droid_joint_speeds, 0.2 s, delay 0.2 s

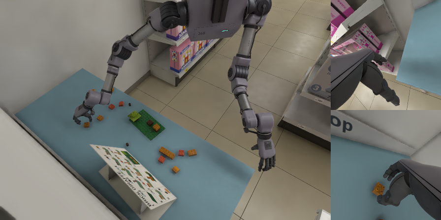R joints -23 53 57 17 -40 94, 191 -809 53, 0 -3 -100, 3 -100 3, 53, tips 15 13 124, 24 81 126, 5 81 125, -11 40 66, -27 37 60. L joints 24 -15 66 -18 -54 8, 621 139 103, 0 0 -100, -100 0 0, 96, tips 15 12 123, 26 -105 124, 5 -106 125, -16 -106 122, -40 -102 103. Torso joints 548. Base. Camera 1016 -359 1121, -61 5 -79, 14 99 -4

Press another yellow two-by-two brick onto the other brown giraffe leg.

[0.02, -0.01, -0.01, -0.01, 0.00, -0.01, 0.45, 0.000, 0.000, 0.000, 0.000, 0.000, 0.000, 0.000, 0.000, 0.000, 0.000, 0.000, 0.000, 0.000, 0.000, 0.000, 0.01, 0.00, 0.00, 0.00, 0.00, 0.00, 0.00, 0.000, 0.000, 0.000, 0.000, 0.000, 0.000, 0.000, 0.000, 0.000, 0.000, 0.000, 0.000, 0.000, 0.000, 0.000, 0.000, 0.000, 0.000, 0.00]
